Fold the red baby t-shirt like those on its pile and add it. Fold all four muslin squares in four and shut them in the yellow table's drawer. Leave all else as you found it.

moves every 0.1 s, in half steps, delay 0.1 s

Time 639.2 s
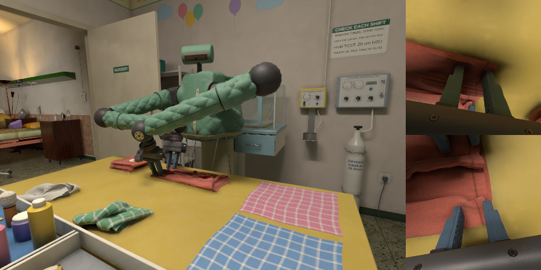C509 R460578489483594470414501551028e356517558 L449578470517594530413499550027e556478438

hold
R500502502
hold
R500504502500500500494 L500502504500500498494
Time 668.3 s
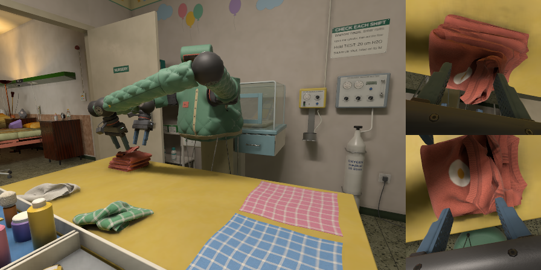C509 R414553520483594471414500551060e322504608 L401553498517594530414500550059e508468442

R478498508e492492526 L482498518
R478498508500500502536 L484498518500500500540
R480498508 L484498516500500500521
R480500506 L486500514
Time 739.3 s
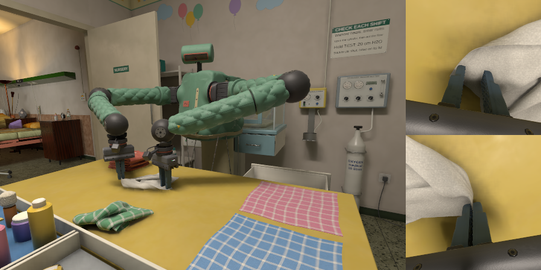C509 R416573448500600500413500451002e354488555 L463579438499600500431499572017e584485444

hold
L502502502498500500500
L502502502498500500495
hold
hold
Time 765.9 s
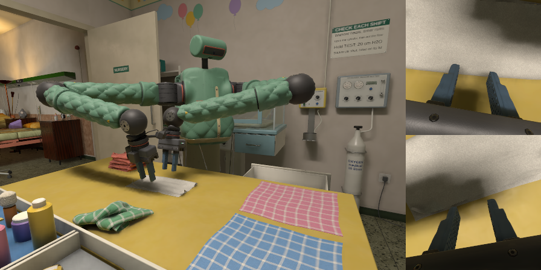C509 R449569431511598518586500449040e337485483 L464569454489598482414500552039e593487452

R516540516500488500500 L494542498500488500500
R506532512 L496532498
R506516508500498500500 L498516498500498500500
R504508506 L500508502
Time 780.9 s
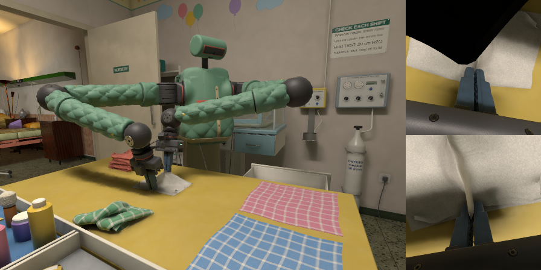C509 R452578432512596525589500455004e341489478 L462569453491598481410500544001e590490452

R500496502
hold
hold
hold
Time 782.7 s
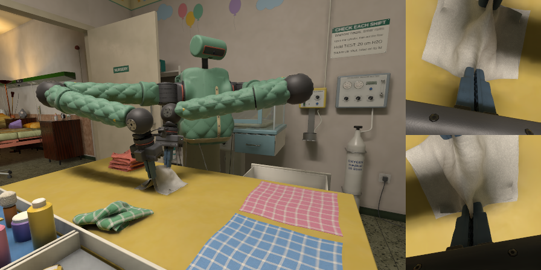C509 R452566432509598518590500456003e339485480 L463563453491598481410500544001e591486452

R502456504 L504468502
R504456504 L506462502
R506456504500502500500 L506462502500502500500
R506454502 L508460502
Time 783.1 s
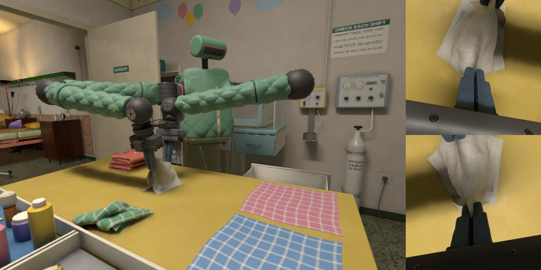C509 R452558432509598518590500456003e339482481 L463557453491598481410500544001e592482452

R506458502500502502500 L508460502500504500500
R506462504500504502500 L506464502
R504468504 L506468504e502482502
R502476502e500494498 L504474502500502500500
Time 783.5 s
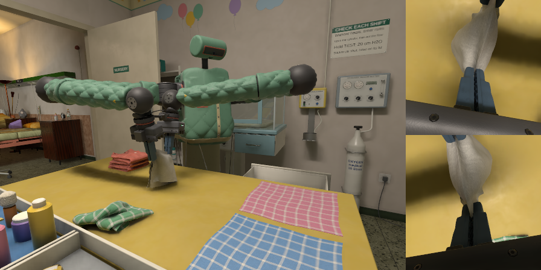C509 R453549432509598518589501454003e339480481 L464549453490598482411500546001e594479452

R502482502e504494494 L502482502
Re506494492 L502488502
hold
hold
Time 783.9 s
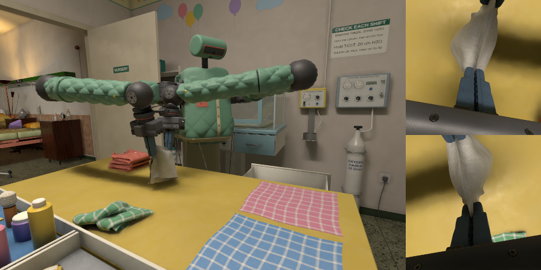C509 R454546432509598518588501453003e339479481 L465546453490598482412500547001e594475453

hold
R502496504
hold
hold
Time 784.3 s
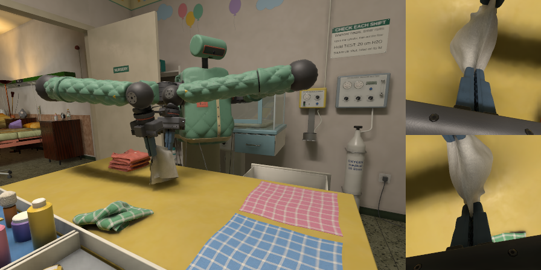C509 R454546432509598518588501453003e339479481 L465546453490598482412500547001e594475453

hold
hold
R510496502500506500500 L514498500500506502500
R520496502500514500500 L528496496500512502500
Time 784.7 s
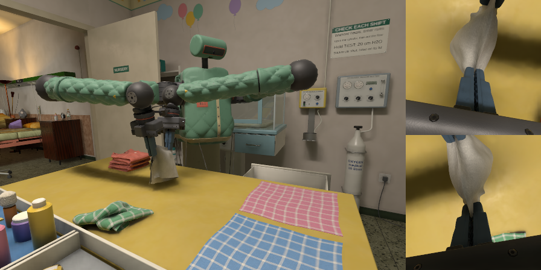C509 R454546432509598518588501453003e339479481 L465546453490598482412500547001e594475453

R534494502500522500500 L548494489498520500500
R544492503500526498500 L560494487498524500500
R548492503500528498500 L566496487500528500500
R550494503500528500500 L566494487500528500500
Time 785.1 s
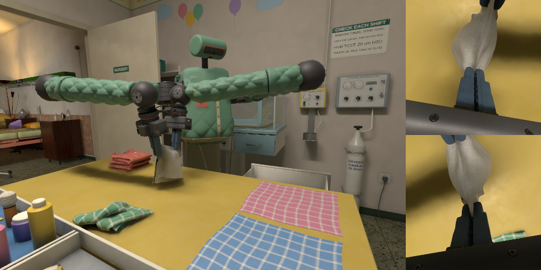C509 R460546432512598517581500442003e341478478 L473545451488598482419500558001e605475455

R550494505500528500500e530492466 L566494487500528500500
R550494505500528500500 L566494489500528500500
R552492505500528498500 L568496489500528500500
R554494507500528498500 L568496489500528498500
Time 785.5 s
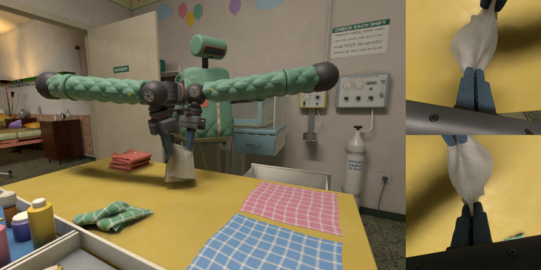C509 R470545432515598514568500426003e346477472 L487545448484598486432500574001e620476461

R556494507498528500500 L570496489500528500500
R556494507498528500500e540492462 L568496491500526500500
R558496507500528500500 L570496491500526500500e564504537
R558494507500526498500 L570496491500528500500
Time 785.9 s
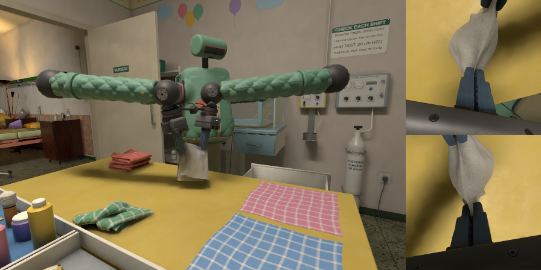C509 R481544433518598510551500414003e352476466 L501545445482598489448500585001e635477468

R558496509500526498500 L570496491500526500500
R560496511500526500500 L570496493500526500500
R564496511500526500500e553492455 L572496495500524498500
R564496511500524500500 L570498495500524498500
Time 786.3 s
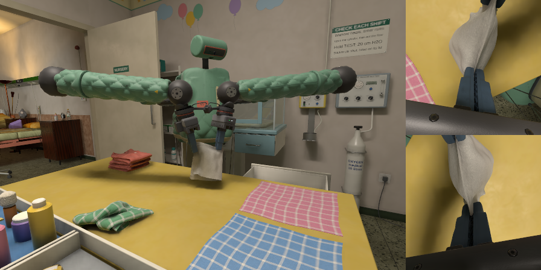C509 R493544435520598507534500406003e361474458 L516544443480598493466500594001e649478477

R564498513500524500500 L570500495500524500500
R566498515500524500500 L572500497498524500500e553510545
R568496515500522498500 L570498499498524500500e547504543
R568496517500522498500 L570496499500522500500
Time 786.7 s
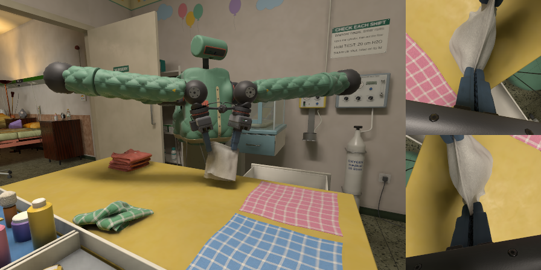C509 R507544437521598503516500401003e372472450 L531545442479598496483500599001e660479487

R568498517500522500500 L568498499500522500500
R568498517500522500500e578496459 L570498501500522498500
R568498517500522500500e576490463 L568498501500522498500
R568496519500522500500e576492465 L568498501500522500500
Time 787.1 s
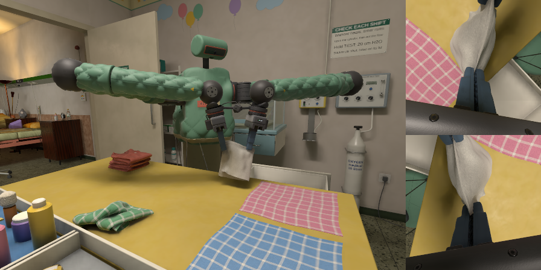C509 R521544440521598500501500400003e385471442 L545545441479598499499500600001e669480496

R568498521500520500500 L566500503500520500500
R568496519498520500500 L564498503500518500500e530506540
R566498519500520498500 L562498503500518500500e524500536
R566498519500518498500 L562498501500518498500
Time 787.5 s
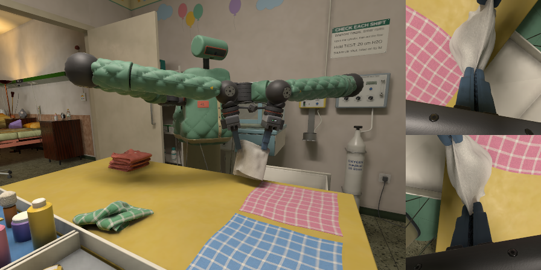C509 R536544443520598497485500401003e401468435 L559545441479598503514500599001e677481506

R566500519500518500500 L562500503500518498500
R566496517500518500500 L562496503500518500500
R564500519500518500500e582498481 L564500503500518500500
R564500517500516498500 L560500503500518500500
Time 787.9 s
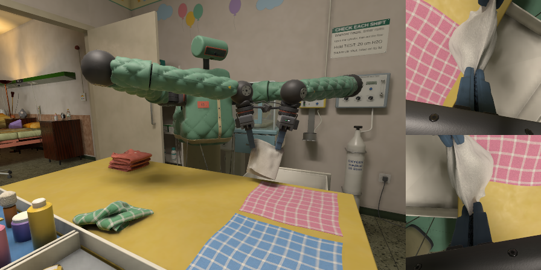C509 R550544447520598494472500404003e417468430 L573545441479598505527500596001e684481516

R566498517498516498500 L562498503500516498500
R564500515500516500500 L562500503500514498500
R564502515500514500500 L560502503498514500500
R564506513500514498500e578510493 L560508503500514500500e514506532
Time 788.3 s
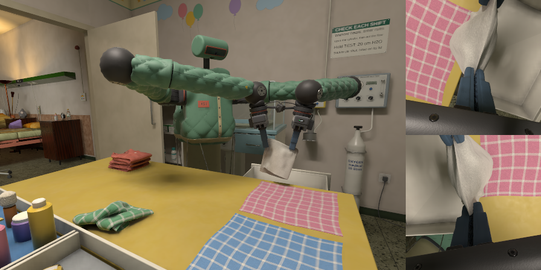C509 R565545450519598492461500408003e434467427 L587546442480598508538500592001e688482524

R562516513500512498500 L558516503500512498500e514506528
R560522511500510498500 L556524501500512498500e510512522
R552526509500508500500 L546528503500510500500e508518518
R542524508498508500500 L538524504500508500500e508516514
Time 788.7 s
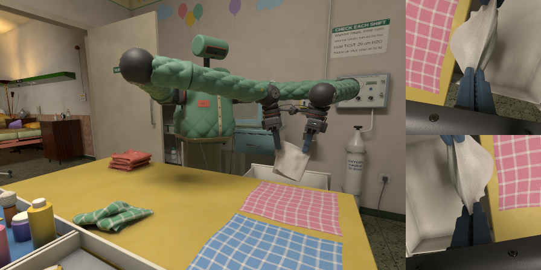C509 R578548453519598490453500412003e449469426 L599549442481598509547500588001e692483532

R528516506 L526514502e504508510
R516510506500504498500 L516508502
R508502504 L506502502500502498500
L500500502
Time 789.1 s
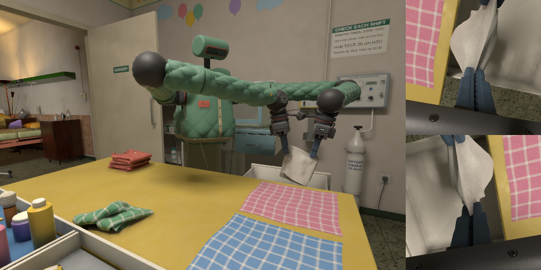C509 R586553454518598489449500414003e457471426 L606554442481598510550501587001e693485535

L498498502
hold
hold
hold
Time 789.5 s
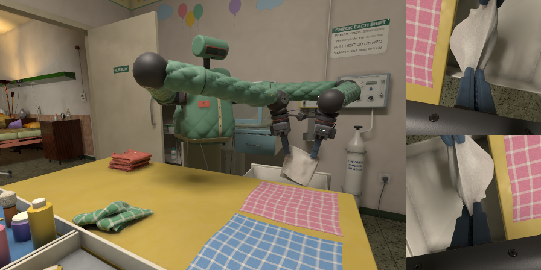C509 R586553454519598489449500414003e457472426 L607554442482598510551500586001e693485536

R496496502 L496496502
R494496502 L494496502
hold
hold
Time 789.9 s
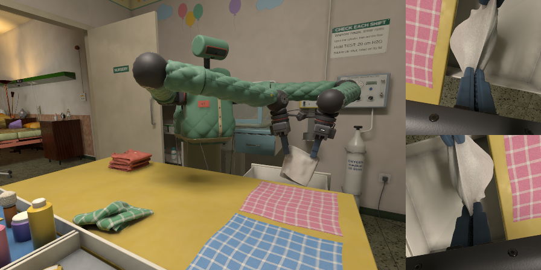C509 R586553454519598489449500414003e457472426 L606554442482598510551500586001e693485535

R498498502
hold
R498502500498500502500 L496500500498500502500
R496508498494502504500 L496506496494498504500
R494518496488502506500 L494516494488496506500
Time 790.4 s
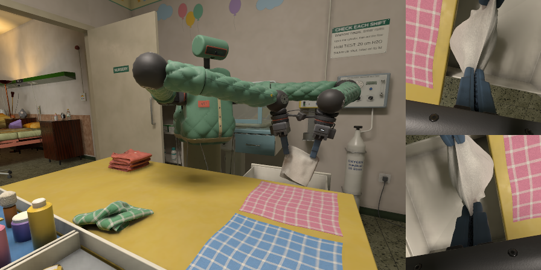C509 R586553454518598489449500414003e457472426 L606554442481598510551501586001e693485536

R492528492484502510500 L494526492484496508500
R492534492482504512500 L494530490482496510500
R492536492482504510500 L494532486482496510500
R490536490484504510500 L492532488484496510500
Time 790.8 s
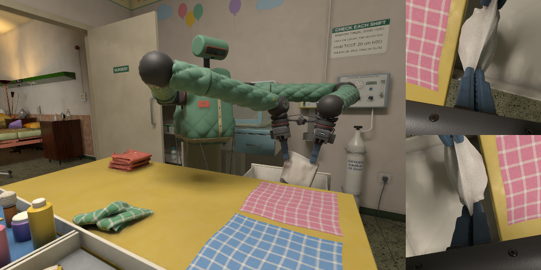C509 R585559452511597479448488416003e463470427 L605560440476597500548512587001e695489539

R490536490486504508500e534508504 L490532490484496508500
R490536492486504508500e534510504 L492534490486496506500
R492536494486502506500e532512504 L492534492488498506500
R494536494488502506500e532518504 L492536492488498506500
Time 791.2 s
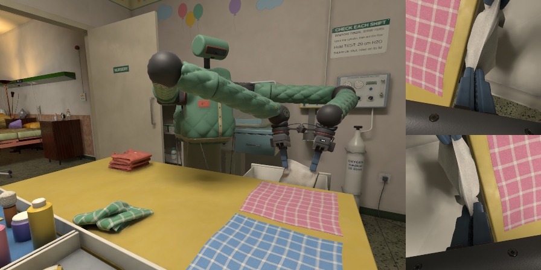C509 R583567450504595468447476419003e469471427 L604567438470595489544524586001e696493543

R492534492490502506500e528518504 L494534492490498506500
R492536492492502506500 L494536492490498506500
R492536492492502504500 L492536492492498504500e496518492
R496534496492502504500 L494534496492496504500
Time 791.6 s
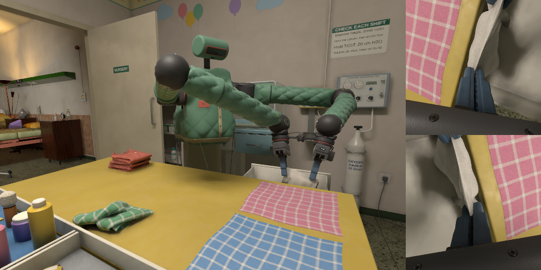C509 R582576448500592462447467422003e474473428 L603575436466592482542533585001e696497544

R498534504492502504500 L498532502492498504500
R504530514492502504500 L506530514492498504500
R510522524 L512522524494498502500
R516516530496500502500 L514516532496498502500
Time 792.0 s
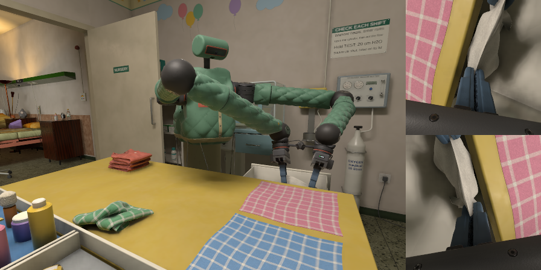C509 R582583448496590457447461425003e480477429 L603583436463590476539538584001e696500546

R516514532 L512516532
R514518532e536524510 L514520532
R514522530502500498500e528526508 L514520528502502498500
R514522530504500496500e524528506 L514520530e502502512
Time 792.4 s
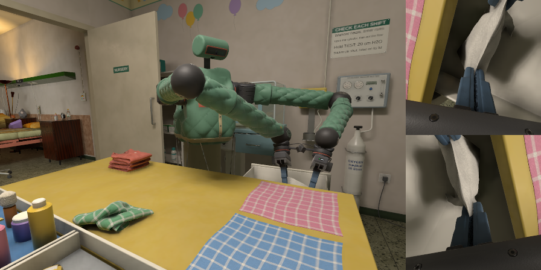C509 R586587454495589455447459425003e487481431 L606587442463589474538540583001e698501553

R514522530504500496500 L512522530504502498500
R512522528506498496500 L512522530506500496500
R512526528508498496500 L512526528510502494500
R512526526512498494500 L512526526512502492500
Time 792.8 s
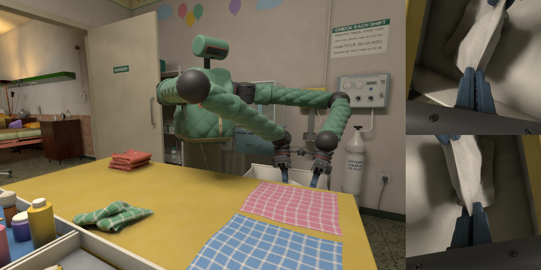C509 R589593460497591458447463424003e491485432 L610593448464590477540537584001e699501557

R512528524514496492500 L512528524514504492500
R510528524514496490500 L512528524514504492500
R510528524514496490500 L510528524514504492500
R510526524514496492500e492536500 L510526524514504490500
